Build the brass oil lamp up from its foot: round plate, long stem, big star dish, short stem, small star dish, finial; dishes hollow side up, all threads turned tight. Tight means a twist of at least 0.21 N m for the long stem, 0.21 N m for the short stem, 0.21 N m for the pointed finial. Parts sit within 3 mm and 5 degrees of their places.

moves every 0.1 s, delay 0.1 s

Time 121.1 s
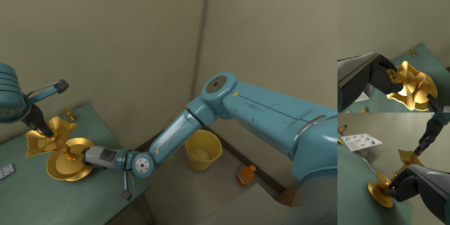C549 R432629308435574517428433519000t516537623i521550624m503551625e534571326 L414589314501600501589500454038t515480624i521427625m504427625e393511249 E472549

L499500499499445501500i500501500m500501500e529512530
L500500498499445500500t500496500i500505500m500505500
L500500499500445500500
L500500499500445500500i500505500m500505500
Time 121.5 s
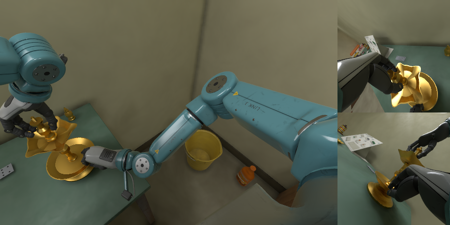C549 R432629308435574517428433519000t516537623i521550624m503551625e534570325 L414588313500600500594500534036t515479624i521429625m504428625e405516262 E472549

L499500499500447500500t500502500i500505500m500505500e515519515
L499500500500463501500i500505500m500505500
L499500500500485501500i500505500m500505500
Li500505500m500505500
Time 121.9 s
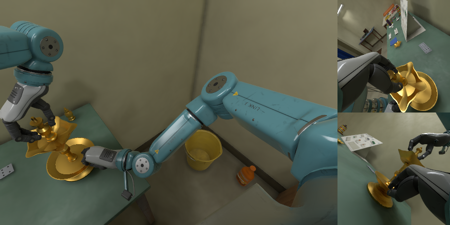C549 R432629308435574517428433519000t516537623i521550624m503551625e534571325 L414588313500600500549500587029t515479624i521435625m504435625e411524268 E472549

Li500501500m500505500
Rt503525488m502491495 Li500499500m500505500
L500500501500500500500t501491499i500506498m500502499
L500500501500508500500t502482497i499512496m500504497
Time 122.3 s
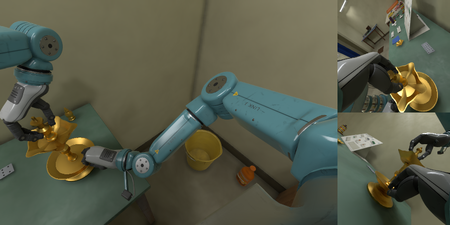C549 R432629308435574517428433519000t516537623i521550624m504551625e534571325 L414588313500600500547500588027t515480624i521437626m504439626e411524268 E472549

L500501501500529500500t502475494i499517494m501508496
L500500501500547500500t501481495i499514495m501507496e488480488
L500500501500555500500t501480495i499515495
L500500501500556500500t501477493i499516494m500508496e481479480
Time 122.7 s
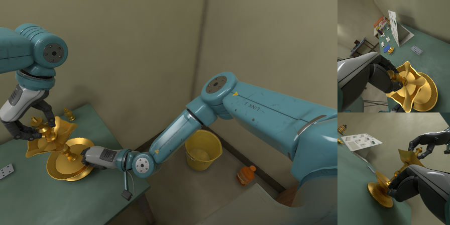C549 R432630308435574517428433519000t516537623i521550624m505551624e534571325 L414589313499600500576500565022t515476624i521439625m504439625e409520266 E472549

L501500501500555500500t502474492i499518493m500509496
L501500500500555500500t502473491i499519492e475485473
L501500500499555500500
L502500499499555500500e471492466
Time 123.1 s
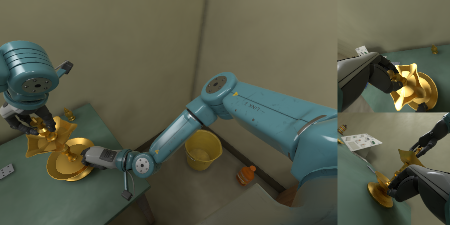C549 R432629308435574517428433519000t516537623i521550624m505551624e534571325 L414589314499600501599501488022t515476624i522439625m504440625e400512256 E472549

L502500499500555499500
L502501498500555499500
L501500498499555499500e472507461
L501500498499552500500
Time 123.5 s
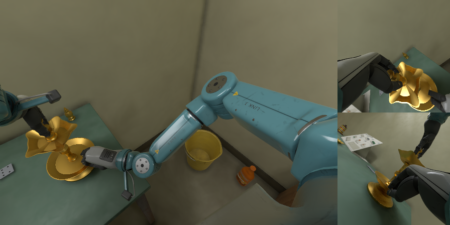C549 R432629308435574517428433519000t516537623i521550624m505550624e534570325 L415588314500600501559501419021t516475624i523438625m504439625e387512241 E472549

L501501497500544500500
L500501497500537499500e491504483
L500501498499534499500
L500500499499533499500e491518493
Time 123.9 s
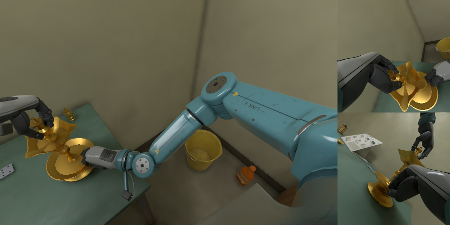C549 R432629308435574517428433519000t516537623i521550624m505551624e534571325 L415589313499600501495501400021t515475624i523438625m504438625e380514230 E472549

L500500499499532499500e487534495
L499500499499532499500e489542499
L499500498499537500500e494544506
L499500498499543500500e500544514
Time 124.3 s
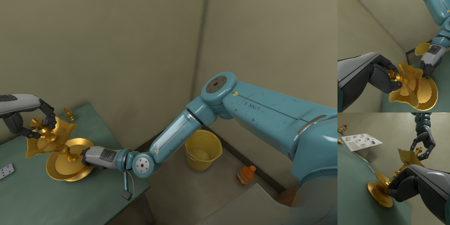C549 R432629308435574517428433519000t516537623i521550624m505551625e534571325 L415589313500600500449500414021t515475624i523439625m504438625e376526228 E472549

L499500498499548499500
L499500498499552499500
L499500498499555500500e524508544
L498500499499556500500
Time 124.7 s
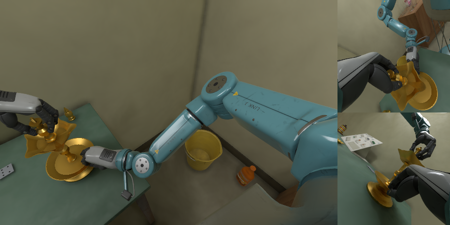C549 R432629308435574517428433519000t516537623i521550624m505551625e534570325 L415589313500600501406500466021t515475624i523439625m504438625e379539238 E472549

L498501499499556500500e538497549
L498501499500555500500
L499500499500553501500
L499500500500549501500t502478493m501510496e538493531
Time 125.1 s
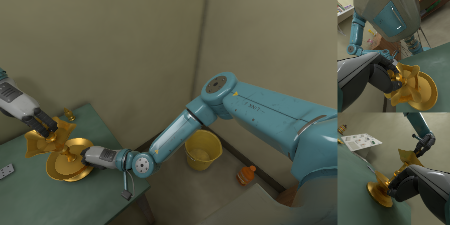C549 R432629308435574517428433519000t516537623i521550624m505551625e534571325 L414589312501600500411501545021t515475624i523439625m504438625e393540257 E472549

L499501500500546501500t502481495i498516494m501508497e534482524
L499500500500549501500t501492498i499506498m500503499e532475519
L498500501500550501500t500499500i500499500m500499500e527477514
L499500501500534500500t500501500i500498500m500498500
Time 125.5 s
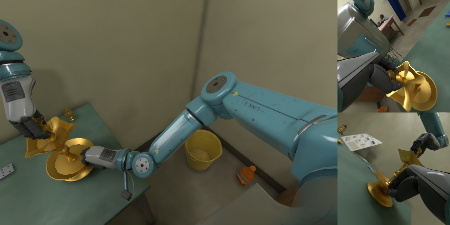C549 R432629308435574517428433519000t516537623i521550624m505551625e534571325 L414589312500600500463500593022t514476624i522439625m504439625e408533268 E472549

L499500500500512500500t500501500i500498500m500498500
L500501500500482500500t500502500i500498500m500498500
L501501500500458500500t500504500i500495500m500494500
L501500500501447500500t500505500i500492500m500491500e474503486
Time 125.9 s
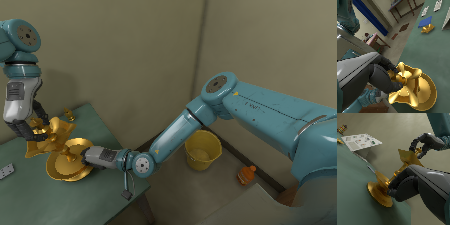C549 R432629308435574517428433519000t516537623i521550624m505551625e534571325 L414589312499600500481500598027t515478624i522436625m504436625e411531270 E472549

L501500499500445500500t500502500i499493500m500493500
L501499499500444499500t500499500e459493469
L501500500500444499500e456496461
L501500500500444499500e456501456
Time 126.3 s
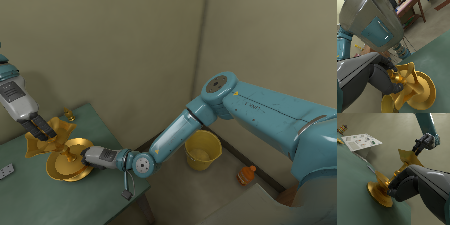C549 R432629308435574517428433519000t516537623i521550624m505551625e534570325 L414589312499600500417500555038t515481624i522428625m504427625e398531261 E472549

L502499501501445499500
Rt503525489i498485493m499491495 L501499501501445500500
L501499501501445500500e476485456
L501499500501448499500
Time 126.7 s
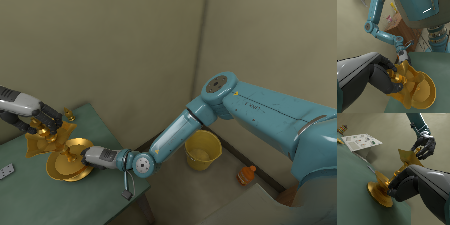C549 R432629308435574517428433519000t516537623i521550624m505551625e534571325 L415589313499600499403499477038t515480624i522427625m504427625e382529242 E472549

L501499500501453499500e495469473
L501500501501460499500
L501499501501469499500
L501500501500476499500
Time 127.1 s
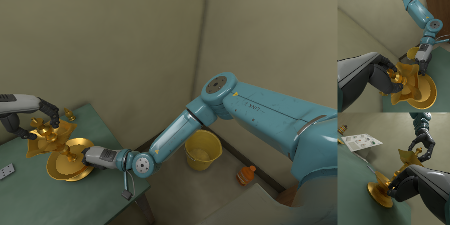C549 R432630308435574517428433519000t516537623i521550624m503551625e534571325 L415589313500600500440500420038t515480624i522427625m504427625e379518231 E472549

L501500501500479500500
L500500500500479500500e525463509
L500500500500479500500e520473507
L500500500499478500500e510488504
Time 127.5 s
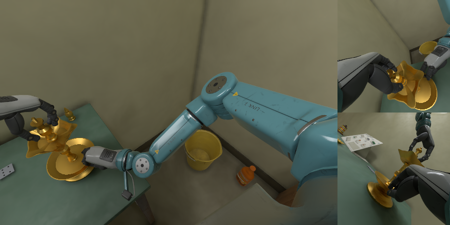C549 R432629308435574517428433519000t516537623i521550624m502551625e534571325 L415589313500600500469500405038t515480624i522427625m504427625e386503233 E472549

L500500500499477500500e500501501
L500500501500476500500e493510500
L499500502501476500500e491515501
L499499502501470500500e492519506
